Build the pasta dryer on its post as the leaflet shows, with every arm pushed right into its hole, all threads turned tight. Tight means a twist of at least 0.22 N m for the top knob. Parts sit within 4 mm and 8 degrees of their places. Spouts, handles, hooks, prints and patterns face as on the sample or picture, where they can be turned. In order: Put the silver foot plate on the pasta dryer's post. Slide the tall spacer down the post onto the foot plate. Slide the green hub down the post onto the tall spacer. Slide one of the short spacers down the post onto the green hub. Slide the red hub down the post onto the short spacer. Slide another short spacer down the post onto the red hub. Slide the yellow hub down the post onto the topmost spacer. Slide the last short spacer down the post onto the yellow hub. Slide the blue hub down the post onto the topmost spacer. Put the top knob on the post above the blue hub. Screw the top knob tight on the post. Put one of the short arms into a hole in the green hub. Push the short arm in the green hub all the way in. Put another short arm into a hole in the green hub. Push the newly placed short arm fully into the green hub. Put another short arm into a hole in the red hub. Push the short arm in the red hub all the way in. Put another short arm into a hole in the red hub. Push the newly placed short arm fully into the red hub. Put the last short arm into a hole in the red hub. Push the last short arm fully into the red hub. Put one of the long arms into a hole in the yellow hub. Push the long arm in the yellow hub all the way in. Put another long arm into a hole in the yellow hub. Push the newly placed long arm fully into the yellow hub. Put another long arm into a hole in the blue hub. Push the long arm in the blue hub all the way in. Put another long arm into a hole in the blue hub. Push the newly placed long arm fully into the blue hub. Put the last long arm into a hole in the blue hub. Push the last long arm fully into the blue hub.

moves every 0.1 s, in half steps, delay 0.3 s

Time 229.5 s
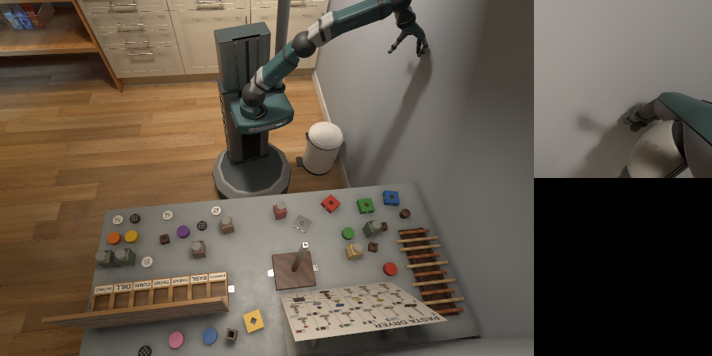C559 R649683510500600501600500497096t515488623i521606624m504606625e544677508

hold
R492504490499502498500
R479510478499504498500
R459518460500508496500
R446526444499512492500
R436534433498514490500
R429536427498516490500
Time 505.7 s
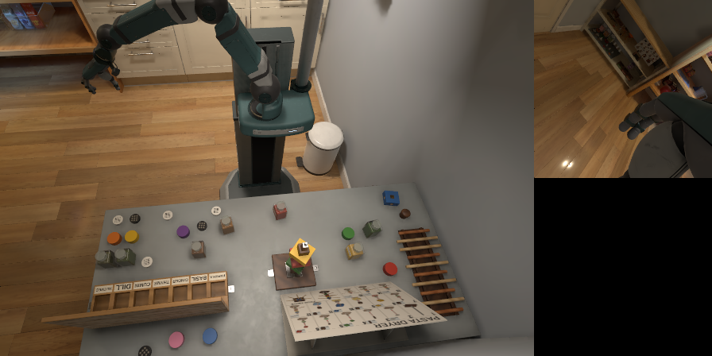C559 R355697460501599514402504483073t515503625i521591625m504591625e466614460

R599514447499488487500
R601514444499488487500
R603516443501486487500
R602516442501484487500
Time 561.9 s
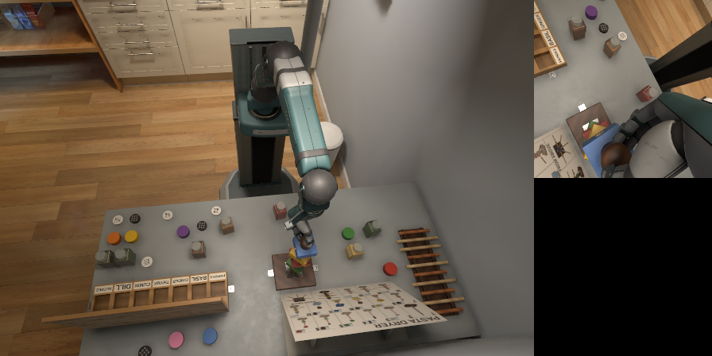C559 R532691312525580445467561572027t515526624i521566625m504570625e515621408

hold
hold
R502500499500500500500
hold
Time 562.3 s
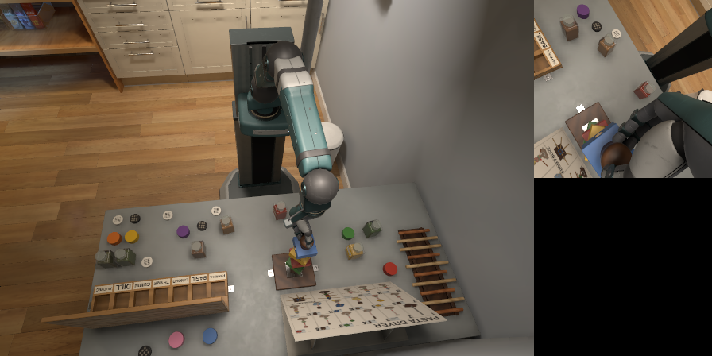C559 R532691312523580444469560574027t515526624i521567625m504570625e515622408

Rt502512497i499490498m500496499
hold
R500500500
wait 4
Rt501506499i500495499m500498500
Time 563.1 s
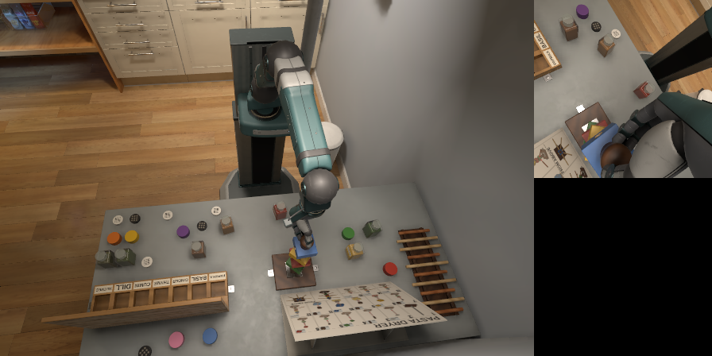C559 R532691312523580444469560574026t515527624i521566626m504570625e515621409

Rt499500500i500499500m500499500
Rt500498500i500502500m500502500
Rt500496500i500504500m500505500
Rt500490500i500513499m500511500
Rt500489500i500513499m500507500
Rt500493500i500508499
Ri500501500
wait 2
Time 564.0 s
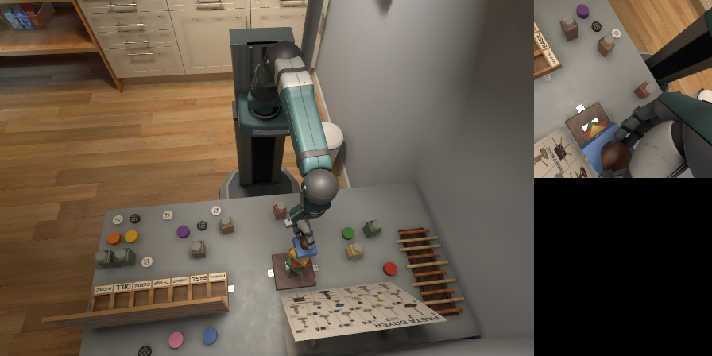C559 R532691312523580444469560574045t515518624i521578625m504578625e515621408

R499500498500484500500
R498500494500460500500m501500500
R495502491500430500500
R492502490500404500500
R491500488500388500500
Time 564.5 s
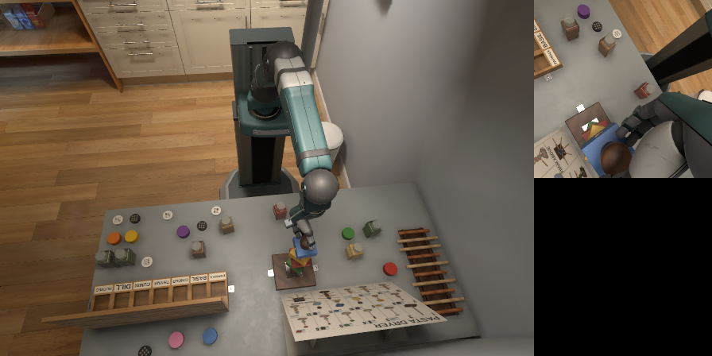C559 R532691312524580444469560573049t515515624i521579625m503578625e515621408

R495500487500382500500
R499500485500382500500
R502500484500382500500
R505500485500380500500
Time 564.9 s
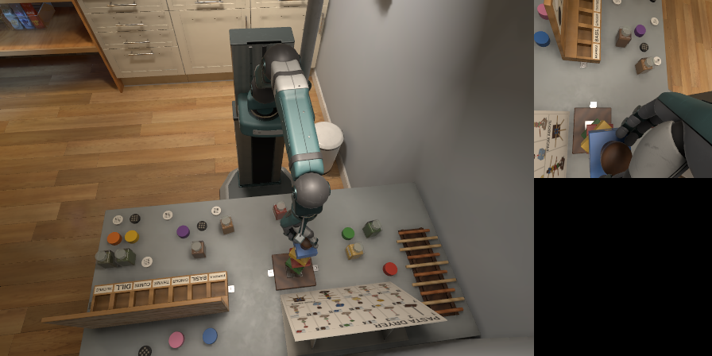C559 R532691311552580470431560540049t515515624i521579625m504578625e513623406

R508500486500380500500
R509500490500382500500
R512500493498382501500
R513500495498382501500
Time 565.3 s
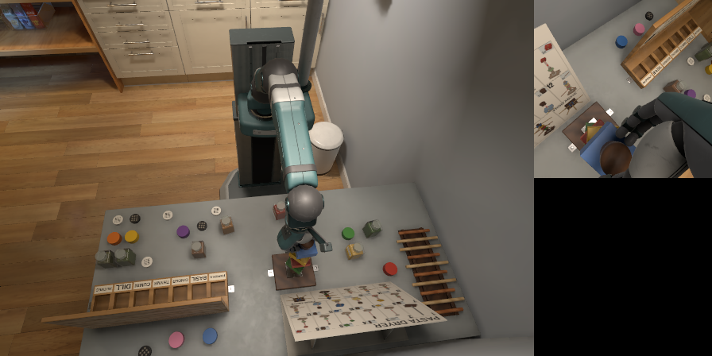C559 R532691310557580519424560475049t515515624i521579625m504578625e512629399

R515500499500382500500
R515500501500382500500
R514500503500382500500
R513500506500380500500
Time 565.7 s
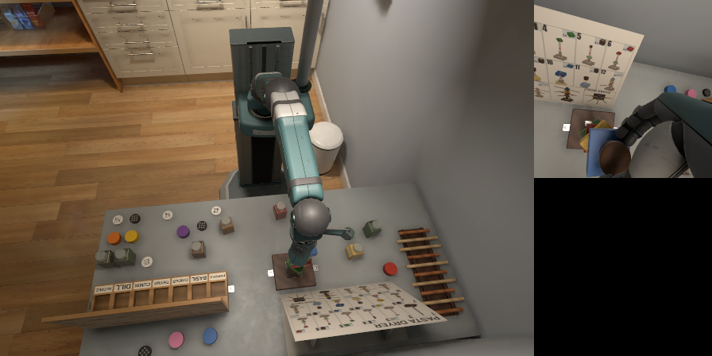C559 R533691310524580555468560427049t515515624i521579625m504578625e514638392

R512500508500380500500
R509500512500382500500
R506500515500382500500
R504500516500382500500
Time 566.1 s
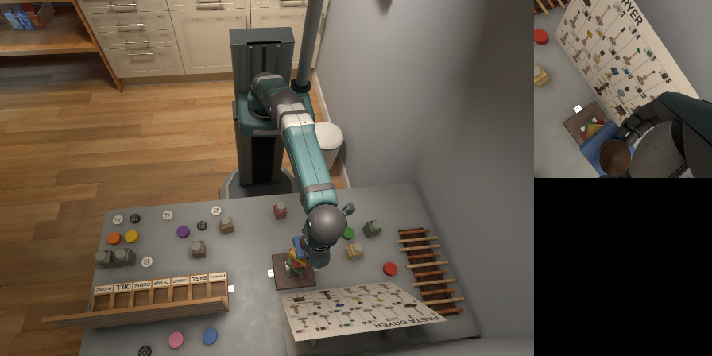C559 R534691310475580554533560427049t515515624i521579625m504578625e518644388

R501500515500382500500
R499498513500380500500
R495498515500382500500
R492500514500382500500
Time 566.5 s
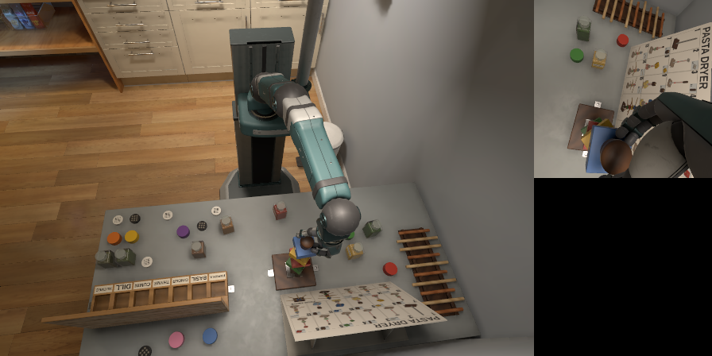C559 R534691311443580518576560476049t515515624i521579625m504578625e521639392

R489500511500382500500
R488500509501382502500
R485500506503382501500
R486500503500396500500
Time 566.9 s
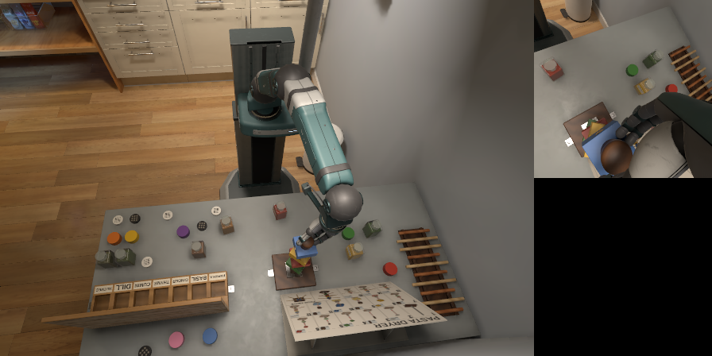C559 R534691312448580469569560540049t515515624i521579625m504578625e520630400

R489500500500418500500
R496498500500448500500
R498498501500476500500
R500500500
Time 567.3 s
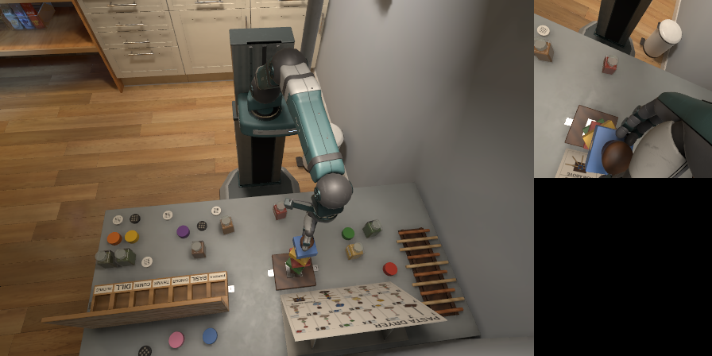C559 R533691312482580443524560576049t515515624i521579625m504578625e518624406

hold
hold
Rt500505500i500495500m500495500
hold
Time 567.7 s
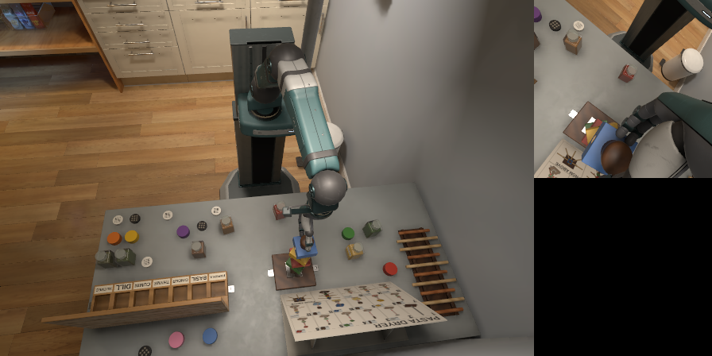C559 R532691312501580439499561580049t515515624i521579625m504578625e517622408

Rt500505500i500495500
Rt500504500i500495500m500496500
Rt500504500i500495500m500496500
Rt500504500i500495500m500499500
Rt500504500i500495500m500501500
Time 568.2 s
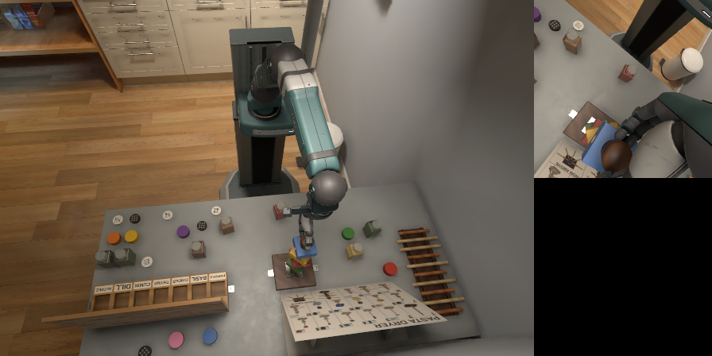C559 R533691312500580439500561580040t515519624i521574625m504574625e517623407

Rt500504500i499500500
Rt500504500
Rt500501500i500496499m500499500
Rt501505499i500492499m500497500
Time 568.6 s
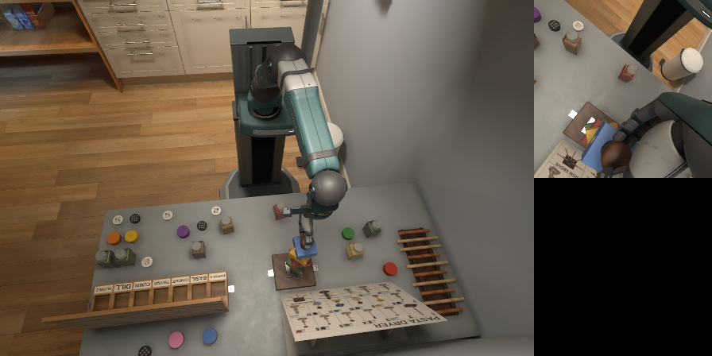C559 R533691312500580440500560580033t515523624i522570626m504573625e517622407

hold
R502500499500512500500t501506499
R504500499500536500500m500497499
R507500497500566500500t500506499
R513502495500590500500
R514502492500606500500
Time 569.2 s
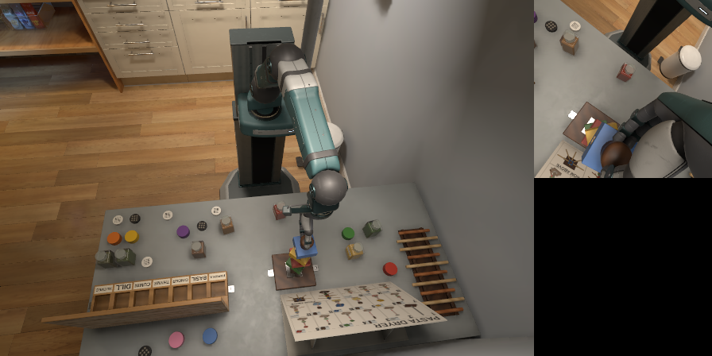C559 R532691313497580440504560580030t515525624i521568626m504572626e517623407

R513502491500612500500
R510502488500612500500t501506498i499493498
R507502484500612500500t501507498i499492498m500497499
R506502483500612500500t501508498m500496499
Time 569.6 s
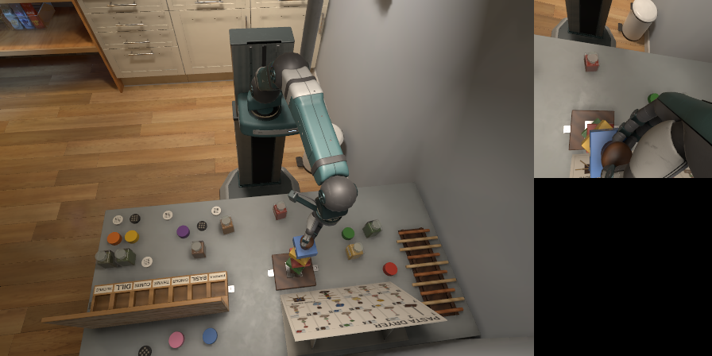C559 R533691313462580454551560562029t514526624i522568626m504572625e519626404

R502502482498612501500
R499502481498612501500t501510498i499490497m500496499
R495502482498612501500
R492502484498612501500
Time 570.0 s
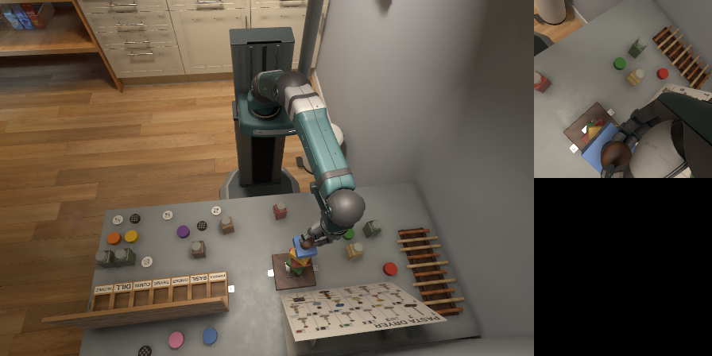C559 R534691312440580495579560508028t515526624i522568626m504572625e521634396

R488502485498612501500t500511497
R486502486500612500500
R483502489500612500500
R482502492500612500500
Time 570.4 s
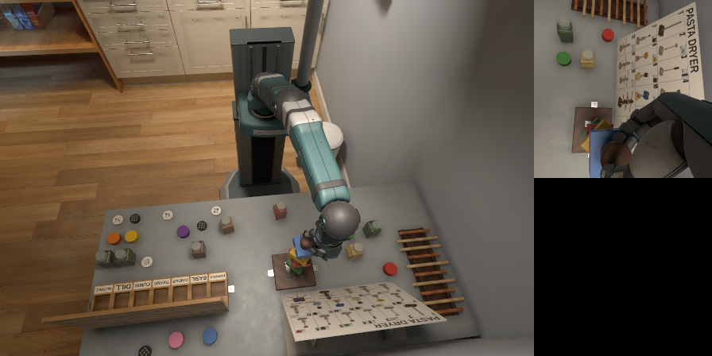C559 R535691311450580534566560456028t515526624i522567626m504571625e520642390

R481500496498612501500
R480502499498612501500
R481502501500612500500
R482502505500612500500
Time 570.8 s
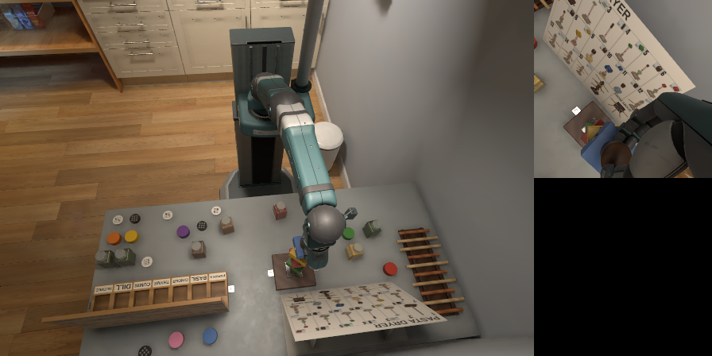C559 R534691310494580560508561421028t515526624i522567625m504571625e517644388

R484502508500612500500
R485500512500612500500
R488500513500612500500
R491500514500612500500
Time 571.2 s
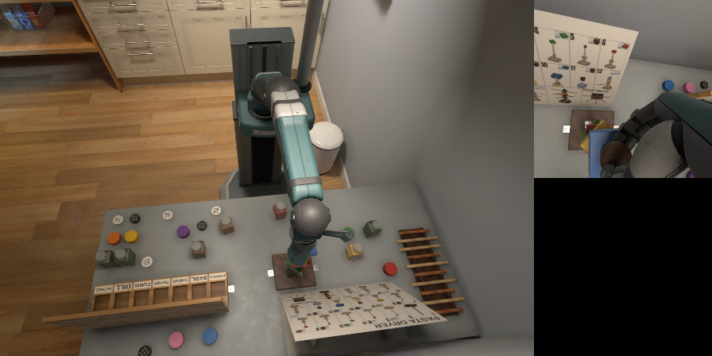C559 R533691310538580547450560438028t515526624i522567625m504570625e514636393

R493500516500612500500
R498502516500610500500
R499502515500610500500
R504502516502610499500
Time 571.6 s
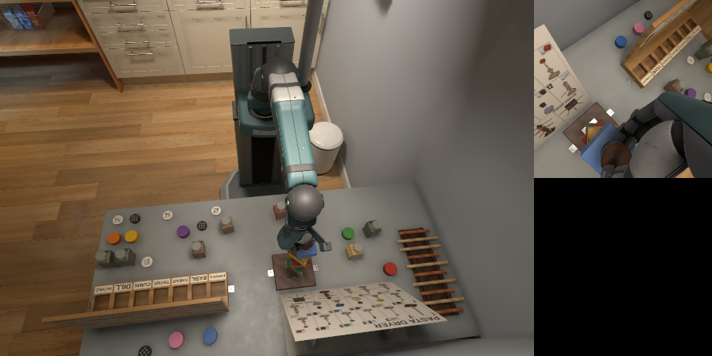C559 R532691310560580506421560492028t515526624i521567625m504570625e512628401

R507502512502610499500
R508502510502598499500
R509502507500578500500
R508502503500550500500
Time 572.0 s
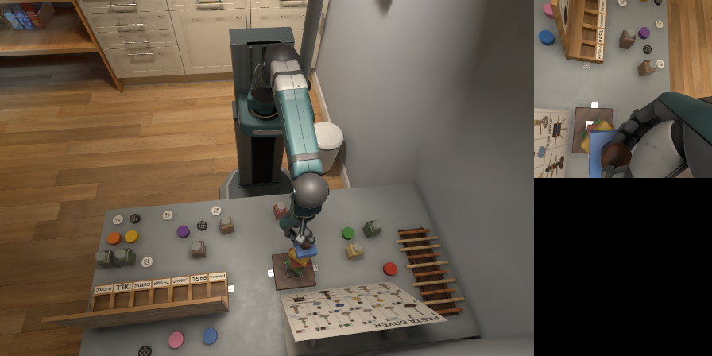C559 R531691311550580466433561544027t514526624i521566625m504570625e513622407

R504502500500522500500
hold
hold
R500500500500500500500
